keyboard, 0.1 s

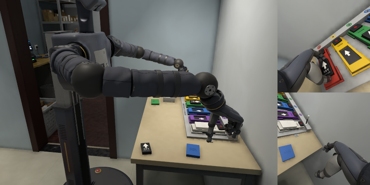R 274 363 566, 0 100 -1, 94 0 33, 79, tips 15 0 125, 24 93 126, 6 94 126, -10 40 66, -21 39 60. L 387 476 1342, 2 100 -3, -99 3 15, 58, tips 15 -9 125, 24 -82 126, 6 -82 125, -10 -43 56, -22 -42 51. Base. Camera 1346, 0 34 94, 100 1 0

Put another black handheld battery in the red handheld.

L> d1 s1 x15
